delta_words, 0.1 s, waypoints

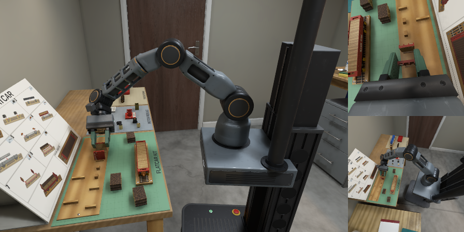R -261 427 683, 15 59 -80, -98 0 -18, 35. Base. Camera 477, 1 42 91, 100 -1 0

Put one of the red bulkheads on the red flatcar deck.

R right 76 up 33 away 19 tipaway 0 close 10 B500500500
